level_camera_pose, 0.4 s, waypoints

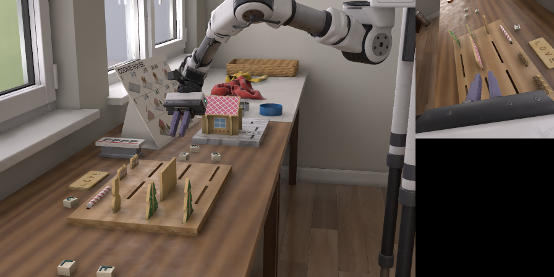R -84 374 1460, -21 65 -73, -94 7 34, 15. Base. Camera 511, 0 26 97, 100 0 0
R479594615479565427406507534015 B500500500

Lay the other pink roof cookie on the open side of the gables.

R479600601484564425402500521015
